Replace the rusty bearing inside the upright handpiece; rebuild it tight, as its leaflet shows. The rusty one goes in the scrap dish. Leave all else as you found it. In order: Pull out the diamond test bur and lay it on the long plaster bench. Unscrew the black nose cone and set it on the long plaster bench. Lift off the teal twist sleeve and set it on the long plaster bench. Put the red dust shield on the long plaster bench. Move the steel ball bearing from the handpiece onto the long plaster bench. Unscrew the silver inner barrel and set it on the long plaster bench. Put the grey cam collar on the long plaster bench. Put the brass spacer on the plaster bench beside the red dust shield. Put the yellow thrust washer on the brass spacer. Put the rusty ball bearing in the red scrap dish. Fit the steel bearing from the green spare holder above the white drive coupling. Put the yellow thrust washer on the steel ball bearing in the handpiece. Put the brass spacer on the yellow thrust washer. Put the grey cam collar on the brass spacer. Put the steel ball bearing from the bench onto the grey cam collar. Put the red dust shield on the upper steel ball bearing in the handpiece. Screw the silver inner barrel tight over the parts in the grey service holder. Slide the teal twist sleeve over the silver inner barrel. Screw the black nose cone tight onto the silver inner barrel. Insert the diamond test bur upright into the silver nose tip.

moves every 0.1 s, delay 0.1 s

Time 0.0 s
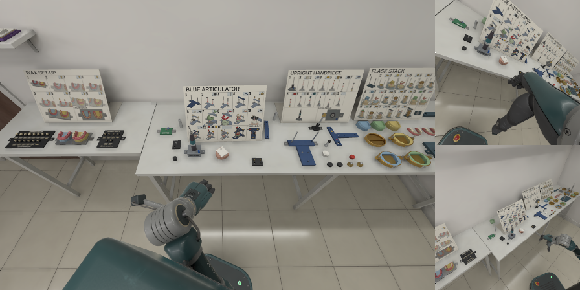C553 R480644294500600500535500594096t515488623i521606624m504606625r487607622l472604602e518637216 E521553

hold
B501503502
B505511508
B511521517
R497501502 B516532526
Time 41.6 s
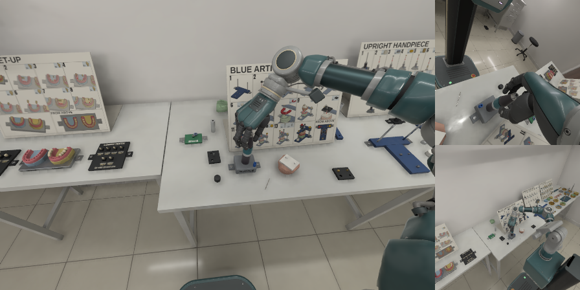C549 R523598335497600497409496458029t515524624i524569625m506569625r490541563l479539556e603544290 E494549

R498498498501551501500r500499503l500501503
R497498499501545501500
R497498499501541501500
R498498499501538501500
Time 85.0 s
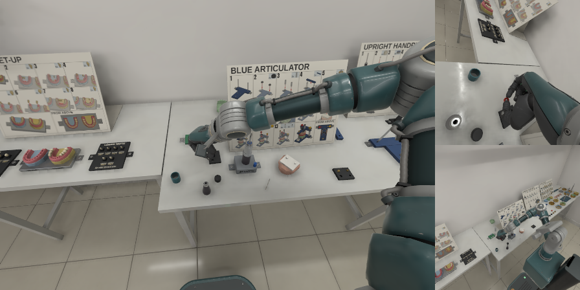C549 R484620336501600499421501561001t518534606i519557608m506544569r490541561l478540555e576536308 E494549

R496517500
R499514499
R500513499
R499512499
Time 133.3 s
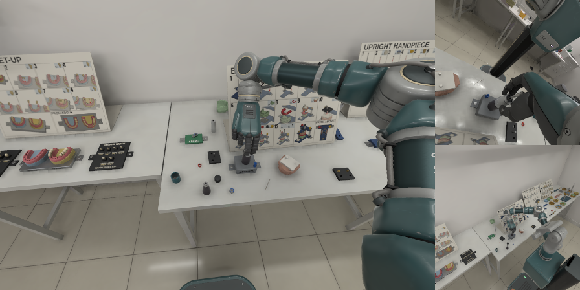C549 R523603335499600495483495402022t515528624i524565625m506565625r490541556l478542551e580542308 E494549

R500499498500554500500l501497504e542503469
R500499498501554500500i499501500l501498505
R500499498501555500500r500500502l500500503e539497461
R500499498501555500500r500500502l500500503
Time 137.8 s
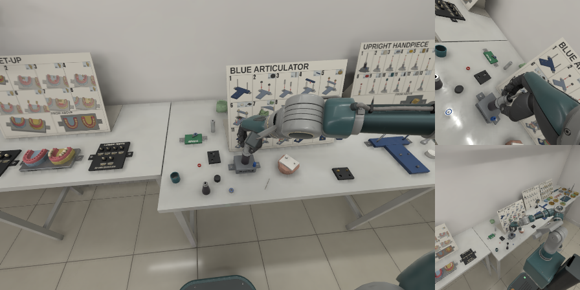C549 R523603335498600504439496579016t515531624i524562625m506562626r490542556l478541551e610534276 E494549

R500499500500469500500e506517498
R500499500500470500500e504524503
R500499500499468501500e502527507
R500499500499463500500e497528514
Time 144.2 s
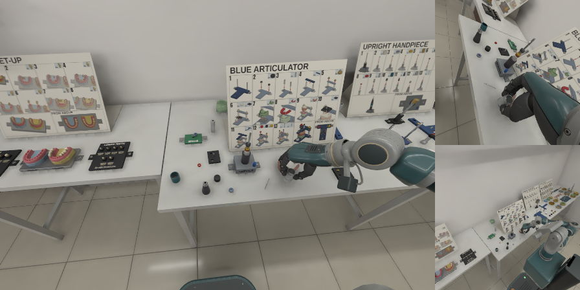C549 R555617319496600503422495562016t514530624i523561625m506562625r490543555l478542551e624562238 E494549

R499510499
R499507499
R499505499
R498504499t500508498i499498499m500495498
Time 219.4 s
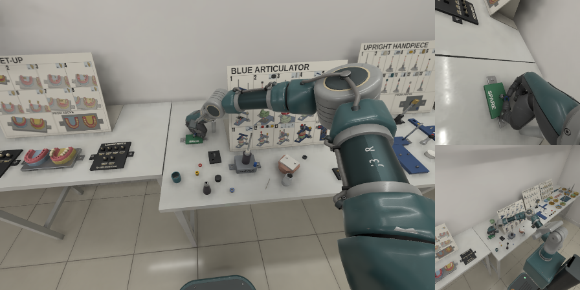C549 R477630374501600500422500562003t518533606i518559608m506543569r490540562l479540556e559548317 E494549

R499491498
R500487499
R499483499e502491498
R501480497e503489498
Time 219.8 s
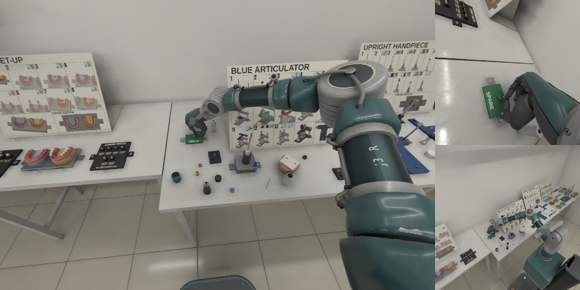C549 R477626374500600501422500563003t518533606i518559608m506543568r490541561l478540555e560545316 E494549

R505478493500499500500e510490496
R514473488500498500500e520487492
R523467480500496500500e531482486
R530464474499494500500
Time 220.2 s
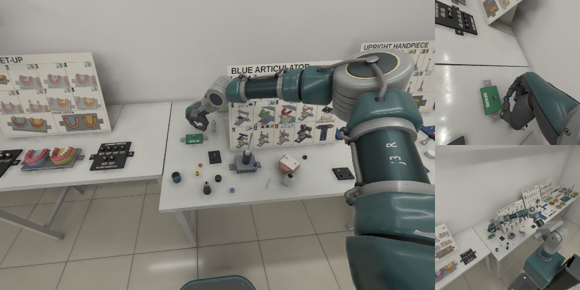C549 R480617371500600501421500561003t518533606i518559608m506543568r490541561l478540555e564540314 E494549

R531467472499493500500
R532471472499494499500
R532474472500494499500
R531474471500494500500e535495474
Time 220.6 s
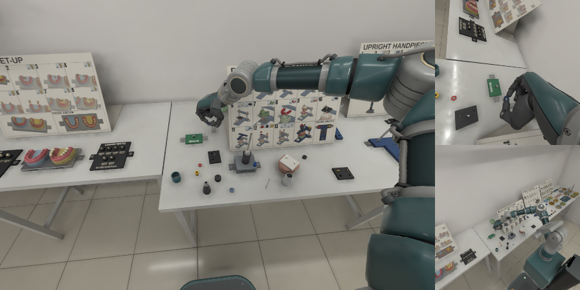C549 R496602359501600501416500553003t518533606i518559608m506543568r490541561l478540555e585533302 E494549

R532475471499494500500t499501500
R532476472499494499500
R532477473499493499500
R531479472499493500500
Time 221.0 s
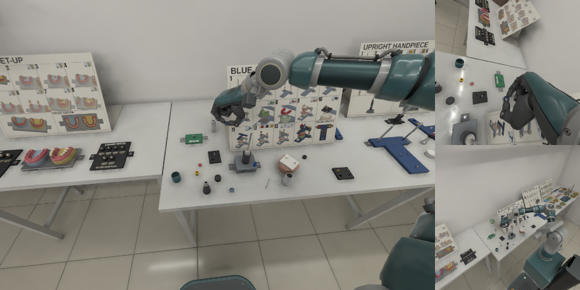C549 R508592349500600501412500547003t517533607i518558608m506543568r490541561l478540555e597533293 E494549

R531483472499494500500
R526489477499495499500
R517495485499496499500e513504483
R508502492
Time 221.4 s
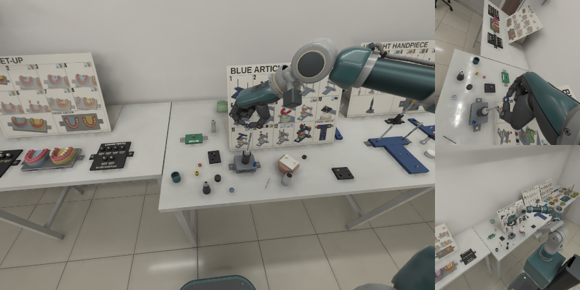C549 R521585338500600500408500538003t517533607i518558608m506543568r490541561l478540555e609536279 E494549

R502508496
R500510498
R500508499
R500505499
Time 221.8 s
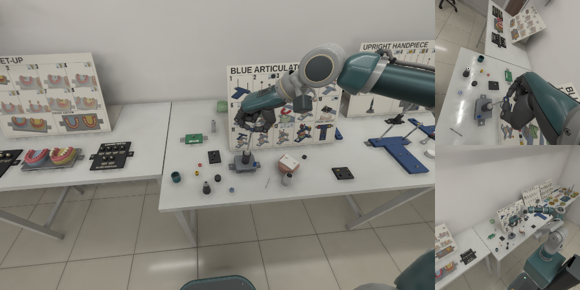C549 R523588336501600500407501537003t517533607i518558608m506543568r490541561l478540555e610537279 E494549

hold
hold
hold
R498500500
R498500502
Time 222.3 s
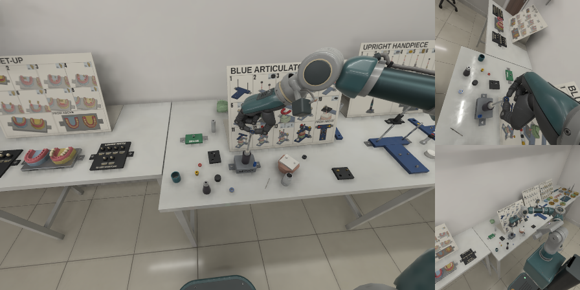C549 R523589336501600500407501537003t517533607i518558608m506543568r490541561l478540555e610538279 E494549

R498501501
R499502500
R499503499
R499503499
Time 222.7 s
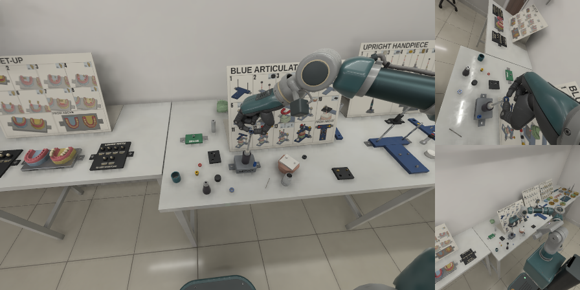C549 R523590337501600500407501537003t517533607i518558608m506543568r490541561l478540555e609538279 E494549

hold
hold
hold
R499500499
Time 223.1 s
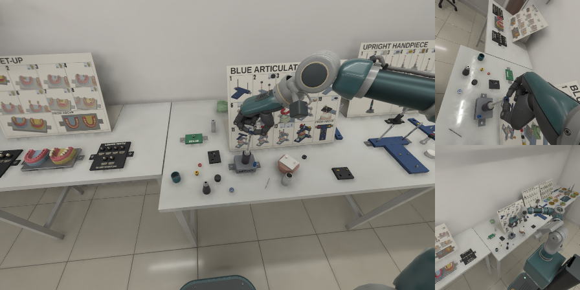C549 R523591337501600500407501537003t517533607i518558608m506543568r490541561l478540555e609538279 E494549

R499501499t500501498
R499503499m500500501
R499505498r500500501
R499507498i500498500
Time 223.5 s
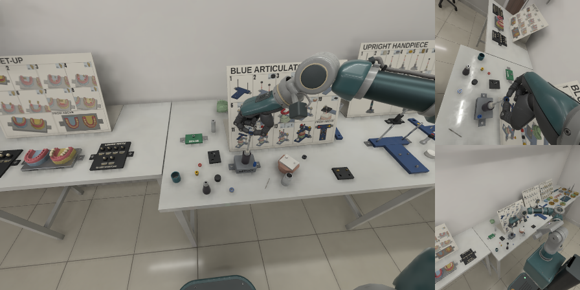C549 R523592337501600500407501537003t517532606i518558608m506543569r490541561l478540555e609538280 E494549

R499510499
R499515499
R499519499m500500501l501499501
R499521499e501505501
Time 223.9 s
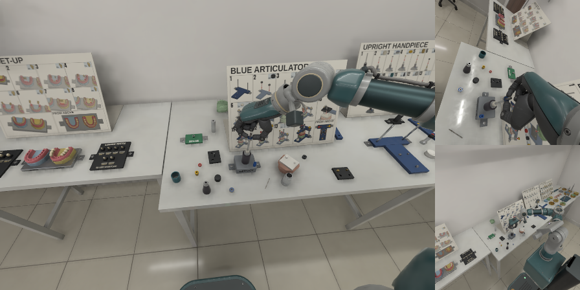C549 R523597337501600500407501537003t517533606i518558609m506543569r490541562l478540555e609540280 E494549

R499520499e500502501
R499516499501500500500e500504501
R499512499
R499508499
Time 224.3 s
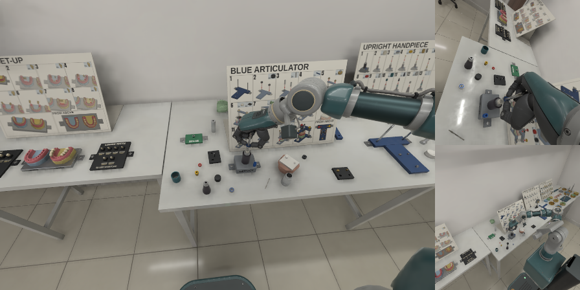C549 R523606337501600500407500537003t517533606i518558609m506543570r490541562l479539556e609542281 E494549

R499506499i500499499
R499504499t500501500
Rt500499500i500501500
Rt500498500
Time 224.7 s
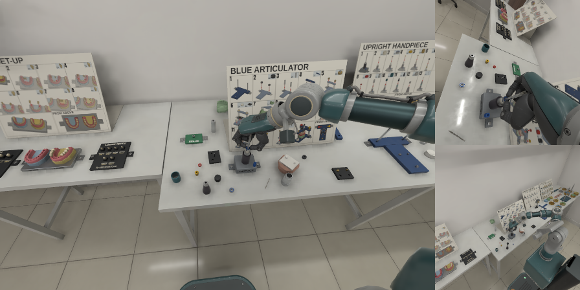C549 R523608337501600500407500537003t517533606i518558608m506543570r490541562l479539556e609543281 E494549

Rt500497500i500503500
Rt500495501i499507500m500500501r500500501l500500501
Rt500495501i499508500m500500502r500500502l500500502
Rt500497500i499506499m500500503
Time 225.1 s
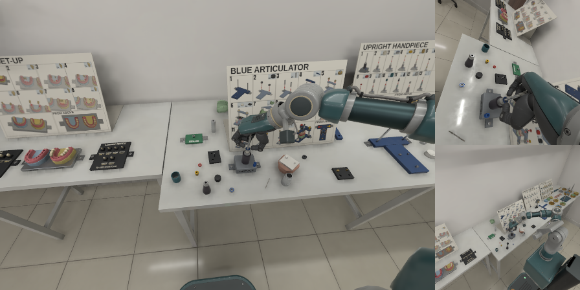C549 R523608337501600500407500537009t517529607i518563608m506543570r490540562l479539557e609543281 E494549

R499499499m500500503r500500502l500500502
R499494499r500500502
R499487499
R499478498m500500501
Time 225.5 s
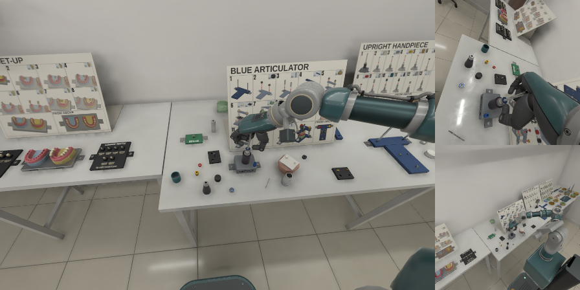C549 R523606337501600500407501537013t517527606i517567607m506543573r490540565l478539559e609543281 E494549

R499472498
R499464499e500489496
R499459499e499486496
R499461499
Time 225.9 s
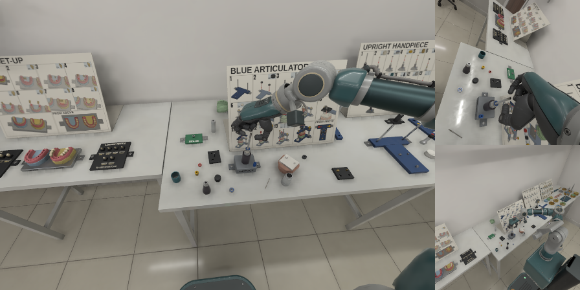C549 R523590337500600500407500537013t517527606i517567607m506543574r490540566l478539559e609538279 E494549

R498468499t500501500i500499500
R495478498t500502500m500500499
R492487497t500501500m500501500
R484497495t500501500i500499500m500500499
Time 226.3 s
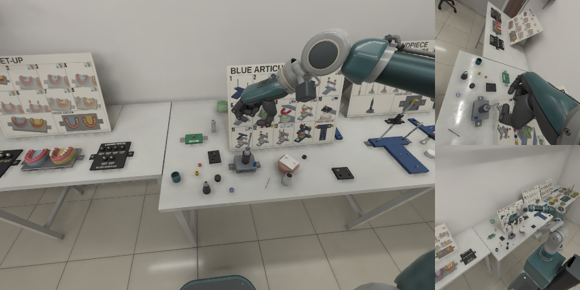C549 R521580337501600500407500537012t517528606i517567607m506543574r490540566l478539559e608535279 E494549

R477507494500499500500m500500501
R469518492e487495516
R463526491500499500500e482494521
R458531489500498500500e478496525
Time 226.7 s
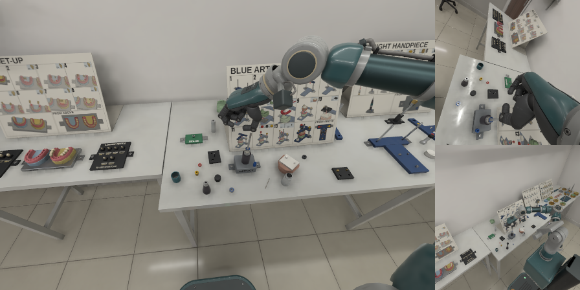C549 R511585334501600500407501536011t517528606i517566608m506543574r490540566l478539559e605533284 E494549

R457534489e474498527
R458536489500498501500e471500528
R460536490
R464537491501499500500
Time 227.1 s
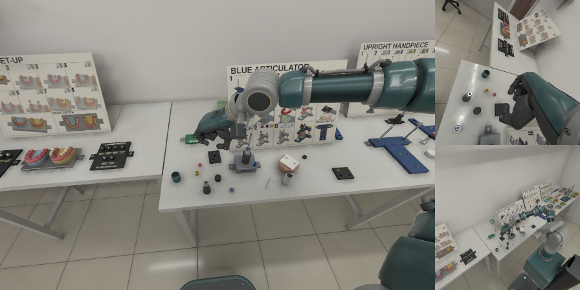C549 R492602330501600499406501533011t517528606i517566608m506543574r490540566l478539559e589531299 E494549

R469538492501499500500
R478534494
R486529496e484512513
R493522497
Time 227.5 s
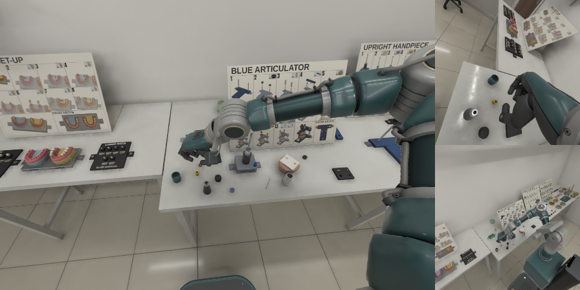C549 R482616327501600500405501532011t517528606i517566608m506543574r490540566l478539559e581535306 E494549

R497517498
R500512499
R500509500
hold
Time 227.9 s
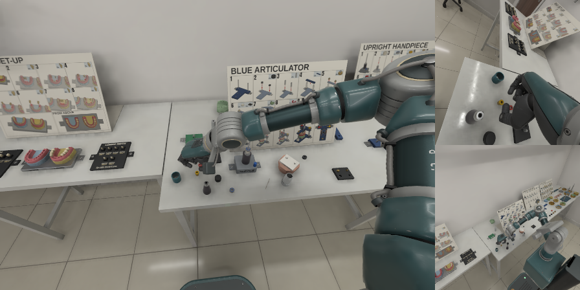C549 R481623327501600500405501533011t517528606i517566608m506543574r490540566l478539559e578539308 E494549

R499502499
hold
hold
R500502499
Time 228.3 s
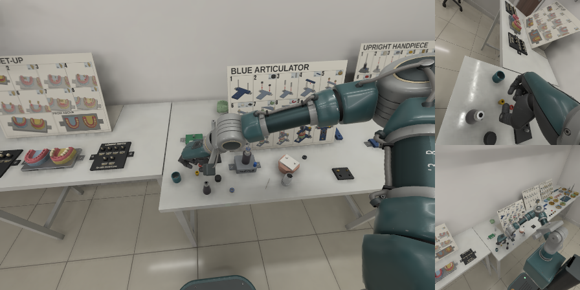C549 R481624327501600500405500533011t517528606i517566608m506543574r490540566l478539559e578540309 E494549

R500505500
R500507500
R499507500
R499507500
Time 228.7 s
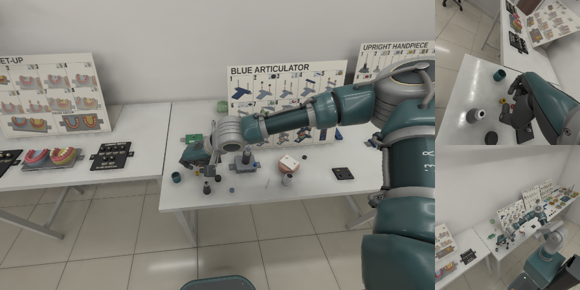C549 R482626327501600500405501533011t517528606i517566608m506543574r490540566l478539559e578542309 E494549

R499507500
R499506499
R499505499
R500503499
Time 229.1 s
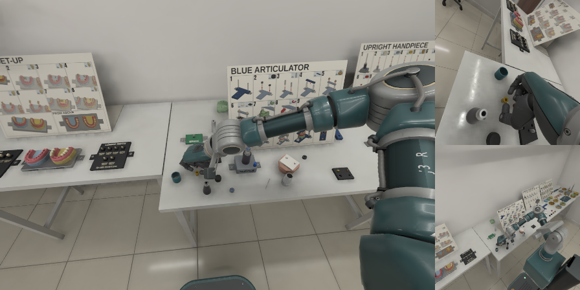C549 R481629328501600500405501533011t517528606i517566608m506543574r490540566l478539559e577544309 E494549

R500502499
hold
hold
Rt500502500i500497500
Rt501504500i501495500
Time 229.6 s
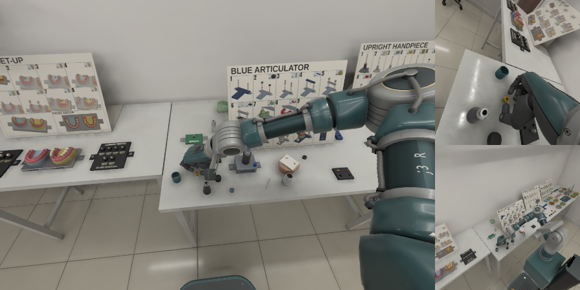C549 R482630328501600500405500533011t517528606i517566608m506543574r490540566l478539559e577544310 E494549

hold
Rt500503500i500495500
Rt500502500i500495500
Rt500502500i500495500
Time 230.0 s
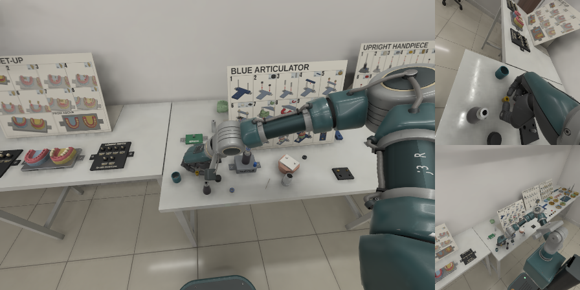C549 R482630328501600500405501533004t518532606i518560608m506543574r490540566l478539559e577544310 E494549

Rt500502500i501495500
Rt500501500i500499500
Rt500501499i500498499m500500499r500500499
Rm500500497r500500498l501500498
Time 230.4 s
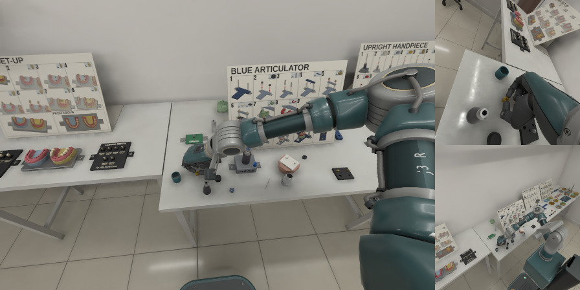C549 R482630328501600500405500533002t517533607i518557608m506543574r490540566l478539559e577544310 E494549

Rt501502499i501497499r500500497
Rm500500497r500500497l501500497
Rt500502499m500500497
Rr500501498l500501498
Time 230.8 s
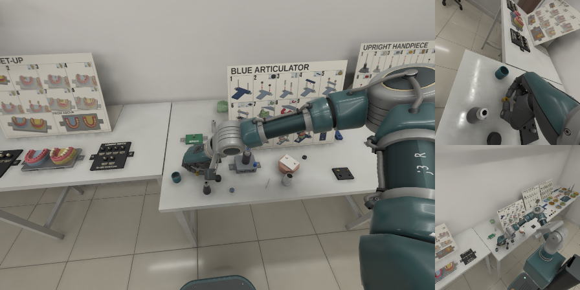C549 R482630328501600500405500533001t518534606i519557608m507543571r490540562l479540556e577544310 E494549

Rm500500498
hold
R499499499
R499498499
R499495499
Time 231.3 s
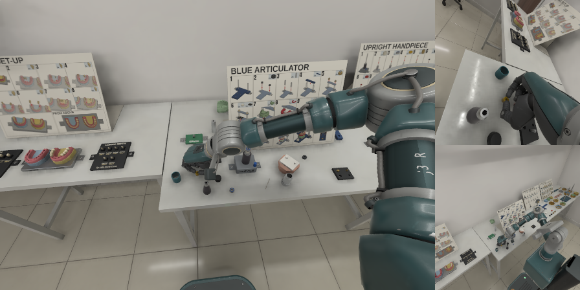C549 R482629328501600500405501533001t518534606i519557608m507543569r490541561l479541555e577544310 E494549

R499493499
R499490499
R500487499e501488497
R503483499
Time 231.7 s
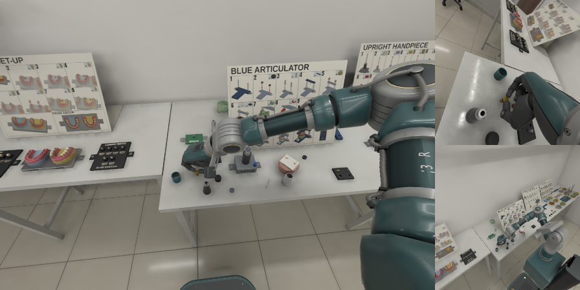C549 R482627328501600500405501533001t518534606i519557608m507543569r490541561l479541555e578543309 E494549

R508478500
R516471502
R522466503500501500500
R528463505
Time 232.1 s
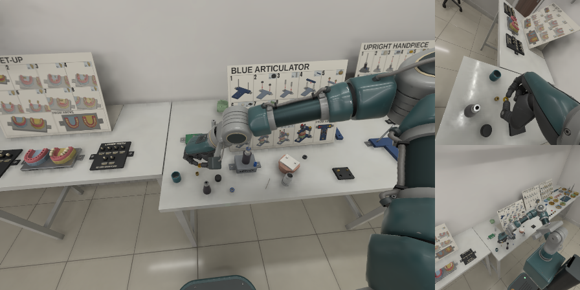C549 R486617328500600501406500533001t518534606i519557608m507543569r490541561l479541555e582536305 E494549

R532462506
R534463506499501500500e531495472
R536465506e530498471
R537467507500502499500e527502472
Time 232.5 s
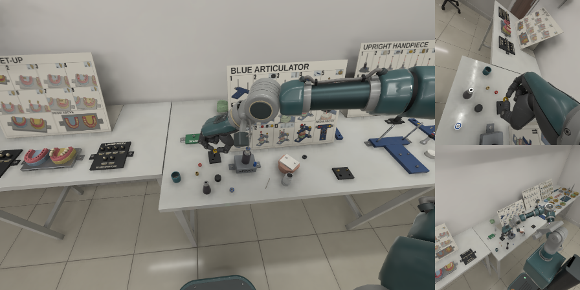C549 R499601331500600500406500534001t518534606i519557608m507543569r490541561l479541555e595532294 E494549

R537469507e525504473
R534474506500501499500e520505477
R530480505e516506481
R523489504499501500500e511506486
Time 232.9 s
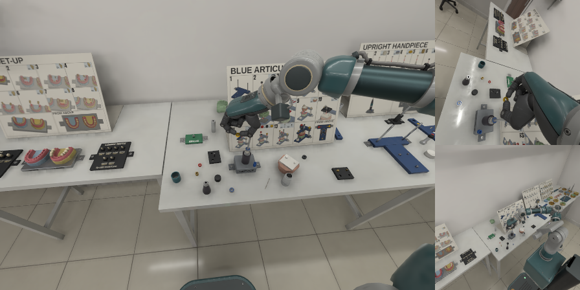C549 R515588335500600501407500536001t518534606i519557608m507543569r490541561l479541555e606534283 E494549

R517495503
R509503501500501499500
R502507500
R499509499
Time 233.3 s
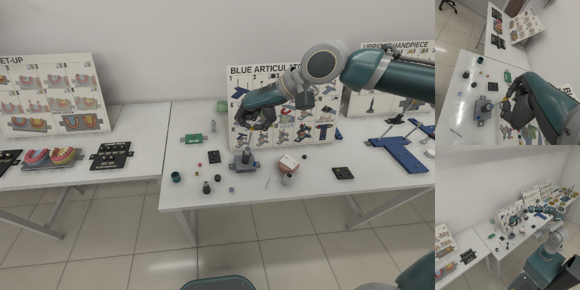C549 R523586336500600500407500537001t518534606i519557608m507543569r490541561l479541555e609536278 E494549

R498507499
hold
R499501499
hold
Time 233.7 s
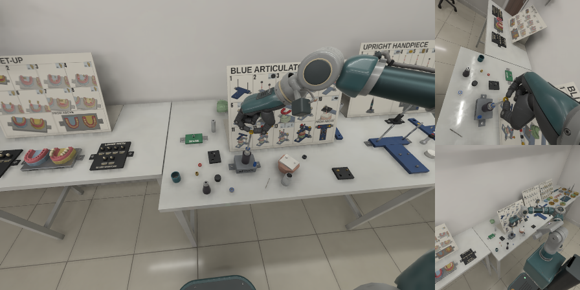C549 R523588336500600500407500537001t518534606i519557608m507543569r490541561l479541555e609536278 E494549

hold
R499500500
R499501502
R499502501
R499502500
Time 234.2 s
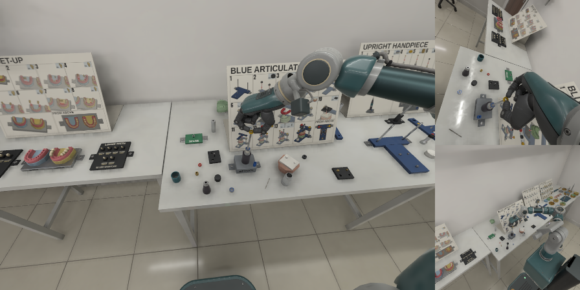C549 R523589337500600500407500537001t518534606i519557608m507543569r490541561l479541555e609536279 E494549

R500502499
R499503499
hold
R499500499
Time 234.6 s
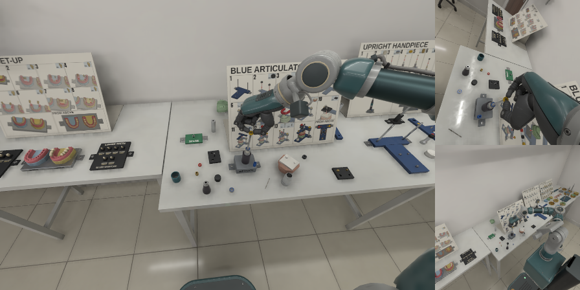C549 R523590337500600500407500537001t517534606i519557608m507543569r490541561l479541555e609537279 E494549

hold
hold
R499500499
R499502499i500497498
R499503498t501501500
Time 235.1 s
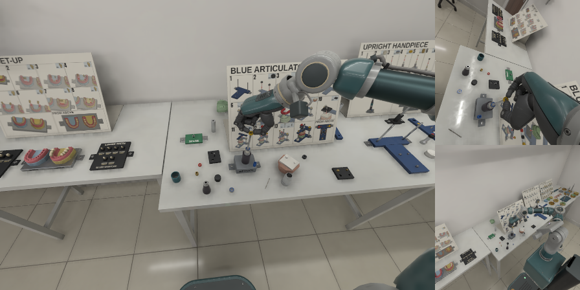C549 R523591337500600500407500537001t517534606i519557608m507543569r490541561l479541555e609537279 E494549

R499504498
R499507499i500498499m500500501r500500501l500499501
R499511499
R499515498t500501499
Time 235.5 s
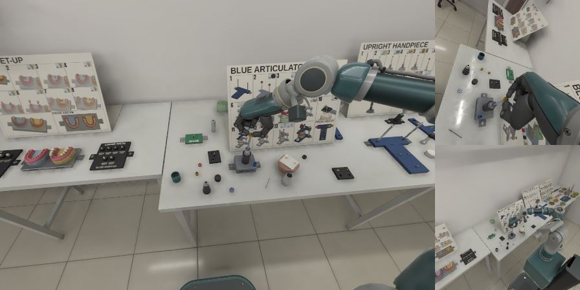C549 R523593337500600500407500537001t518533607i519556608m507543569r490541561l478540556e609538279 E494549

R499518498
R499520499e500504502
R499520499e500504502
R499517499e501505501
